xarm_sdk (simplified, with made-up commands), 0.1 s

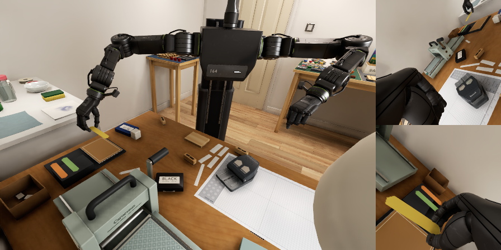R 406 -561 128, 0 1 -100, 81 -59 -1, 19, tips 12 24 105, 20 55 106, 6 56 105, -8 34 54, -18 33 49. L 476 166 203, 10 -16 -98, -51 84 -19, 0, tips 18 -37 67, 15 -39 104, 5 -37 63, -9 -34 55, -19 -32 50. Base. Camera 999 -198 520, -85 2 -53, 0 100 4
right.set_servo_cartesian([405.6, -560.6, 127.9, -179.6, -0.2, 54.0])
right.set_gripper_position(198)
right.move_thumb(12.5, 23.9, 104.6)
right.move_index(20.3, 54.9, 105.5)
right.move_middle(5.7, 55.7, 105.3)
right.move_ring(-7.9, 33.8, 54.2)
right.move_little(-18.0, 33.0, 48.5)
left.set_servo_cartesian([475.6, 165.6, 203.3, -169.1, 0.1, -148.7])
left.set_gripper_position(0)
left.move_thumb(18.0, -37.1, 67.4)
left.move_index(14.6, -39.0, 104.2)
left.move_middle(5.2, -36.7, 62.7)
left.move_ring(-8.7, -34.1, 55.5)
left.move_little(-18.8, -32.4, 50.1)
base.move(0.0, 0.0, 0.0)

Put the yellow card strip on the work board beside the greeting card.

right.set_servo_cartesian([404.5, -592.2, 127.0, -180.0, -0.1, 50.7])
right.set_gripper_position(43)
right.move_thumb(12.5, 27.0, 104.0)
right.move_index(20.2, 54.0, 105.3)
right.move_middle(5.5, 53.6, 104.6)
right.move_ring(-8.1, 34.0, 54.6)
right.move_little(-17.8, 33.0, 48.8)
left.set_servo_cartesian([475.7, 165.5, 203.1, -169.0, 0.0, -148.7])
left.move_thumb(18.0, -37.3, 67.5)
left.move_index(14.2, -40.7, 105.2)
left.move_middle(4.9, -36.6, 63.1)
left.move_ring(-8.6, -34.1, 55.4)
left.move_little(-19.1, -32.5, 50.6)
base.move(0.1, 0.1, 0.0)
